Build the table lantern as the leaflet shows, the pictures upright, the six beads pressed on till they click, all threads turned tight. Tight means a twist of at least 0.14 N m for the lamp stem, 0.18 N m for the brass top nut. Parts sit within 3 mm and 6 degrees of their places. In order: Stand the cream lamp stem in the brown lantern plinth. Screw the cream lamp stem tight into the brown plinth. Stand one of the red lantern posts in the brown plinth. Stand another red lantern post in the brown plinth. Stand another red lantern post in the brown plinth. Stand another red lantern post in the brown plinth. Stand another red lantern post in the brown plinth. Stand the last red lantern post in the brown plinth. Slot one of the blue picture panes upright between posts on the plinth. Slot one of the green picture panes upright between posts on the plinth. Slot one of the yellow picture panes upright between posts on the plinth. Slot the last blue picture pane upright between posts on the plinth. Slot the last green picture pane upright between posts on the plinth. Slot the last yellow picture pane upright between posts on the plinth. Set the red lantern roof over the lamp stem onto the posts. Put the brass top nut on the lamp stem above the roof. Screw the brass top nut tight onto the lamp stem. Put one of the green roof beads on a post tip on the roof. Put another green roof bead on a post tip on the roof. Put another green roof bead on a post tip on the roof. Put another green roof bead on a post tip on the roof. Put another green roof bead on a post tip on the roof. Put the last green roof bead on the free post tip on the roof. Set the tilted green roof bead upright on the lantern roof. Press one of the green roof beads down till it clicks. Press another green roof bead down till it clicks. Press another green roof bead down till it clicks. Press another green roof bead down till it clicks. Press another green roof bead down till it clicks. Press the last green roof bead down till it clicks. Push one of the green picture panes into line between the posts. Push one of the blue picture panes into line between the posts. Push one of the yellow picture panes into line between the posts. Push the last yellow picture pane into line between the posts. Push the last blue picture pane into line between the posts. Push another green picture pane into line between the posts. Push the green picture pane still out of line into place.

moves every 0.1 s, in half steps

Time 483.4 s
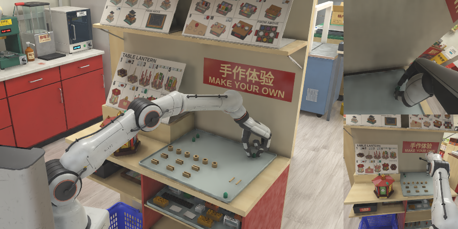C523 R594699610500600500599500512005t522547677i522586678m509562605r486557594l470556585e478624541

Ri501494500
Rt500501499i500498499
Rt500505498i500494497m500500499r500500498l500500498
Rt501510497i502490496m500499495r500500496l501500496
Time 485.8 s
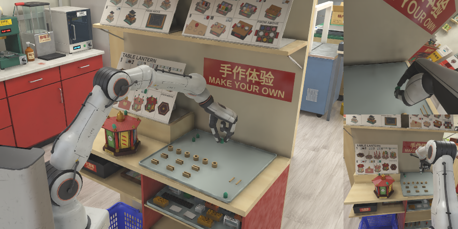C523 R555682613501600500600499507002t522550676i523582678m510564589r486560580l469559572e451593534

R393474508497504504500
R395474509497504504500
R392474510497504504500
R393474508500504502500
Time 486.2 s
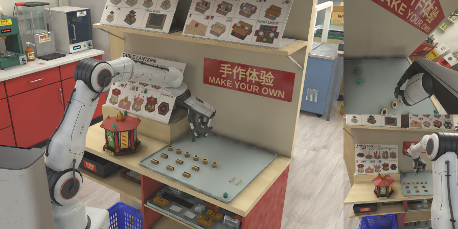C523 R531676616501600500600499504002t522550676i523582678m510564589r486560580l469559572e438585530

R395474509500504502500
R395474509497504504500
R393474508497504504500
R393476508498504502500
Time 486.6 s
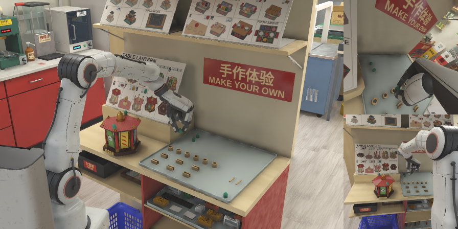C523 R508671617501600500600499501002t522550676i523582678m510564589r486560580l469559572e428580524

R392474510498504502500
R394474511497504504500
R394476511497504504500
R394474511499504504500
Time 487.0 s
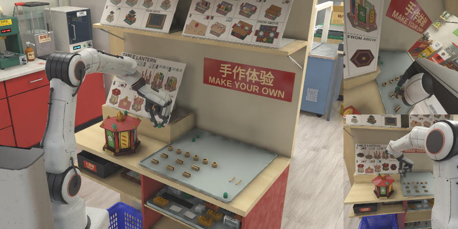C523 R485666619501600499600499498002t522550676i523582678m510564589r486560580l469559572e421577520

R395474509
R399476507497504504500
R413482508
R431486507
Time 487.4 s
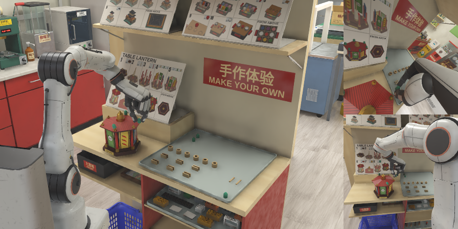C523 R463661621501600499600499495002t522550676i523582678m510564589r486560580l469559572e416577518

R462496505500502502500
R485508503
R496510499
R498506498
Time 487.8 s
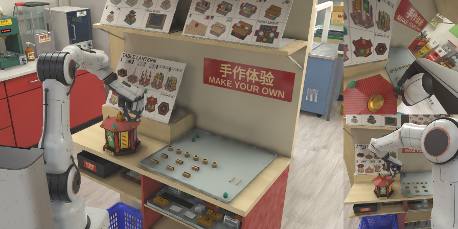C523 R458662622501600499600499494002t522550676i523582678m510564589r486560580l469559572e415577519

hold
R500500498500500502500
hold
Rt502512497i501490497r499501499
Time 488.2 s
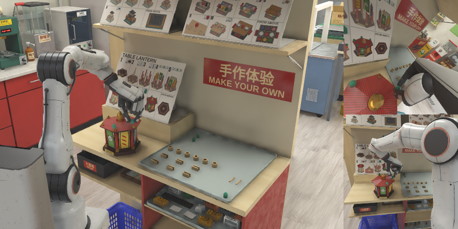C523 R458663622500600498600500495002t522550676i523582678m510564589r486560580l469559572e415577519

hold
hold
R502498498
hold
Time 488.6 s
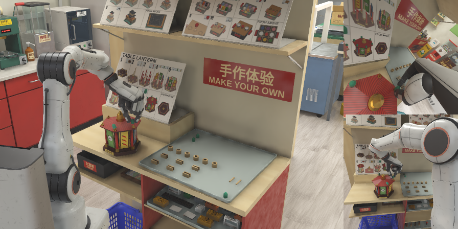C523 R458663622500600498600500495001t522551676i522583678m510564589r485561579l469559572e415577519

R502500498
hold
hold
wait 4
R501500496
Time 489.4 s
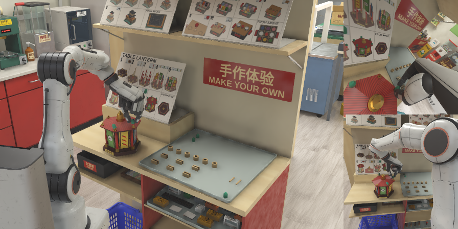C523 R458663622500600498600500495001t522551676i522583678m510564589r485561579l469559572e415577519

R501502494
R503504494
R503506496
R500508498
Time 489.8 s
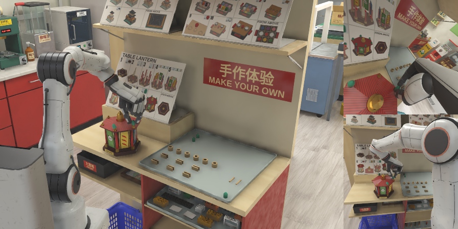C523 R458664621500600498600500494001t522551676i522583678m510564589r485561579l469559572e415577519

R500508498
R500508498
R500508498t500510496i502488496
R500506498
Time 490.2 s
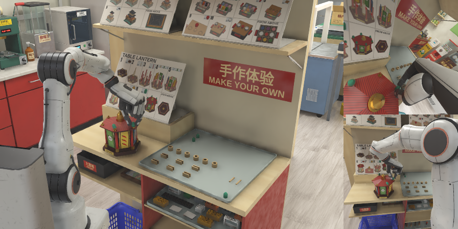C523 R458666621500600498600500495001t522551676i522583678m510564589r485561579l469559572e415577520

hold
hold
R498490498
R498484498
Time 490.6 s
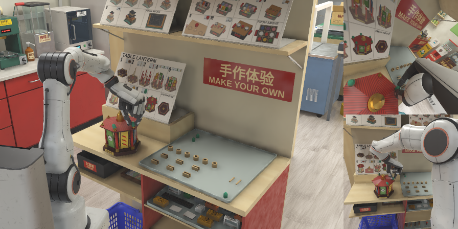C523 R458665621500600498600500495002t522551676i522583678m510564589r485561579l469559572e415577520

R500482498
R500484498
R500488498
R500492498
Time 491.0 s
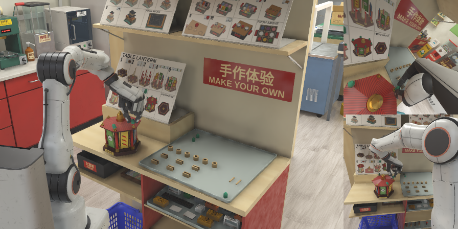C523 R458663621500600498600500495002t522551676i523582678m510564589r485561579l469559572e415577519

hold
hold
hold
R500498498
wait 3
R500500500500500498500
R500500500499500496500
